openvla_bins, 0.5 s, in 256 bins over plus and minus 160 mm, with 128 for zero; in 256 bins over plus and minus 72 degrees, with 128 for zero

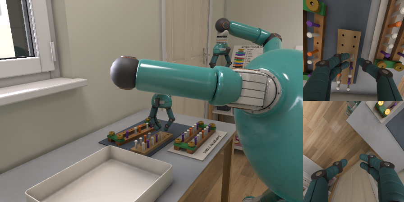R 367 -157 1265, 3 96 27, -97 9 -22, 29, tips 0 -24 145, 12 23 147, -12 23 147. L 44 109 999, 2 96 26, 86 12 -50, 19, tips 0 18 146, 12 -17 147, -12 -17 147. Base. Camera 445, -2 -96 -27

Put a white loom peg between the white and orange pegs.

128 128 128 128 128 128 60 128 128 128 128 128 128 128 128 128 128 139 131 128 128 128 38 128 128 128 128 128 128 128 128 128 128 128 128
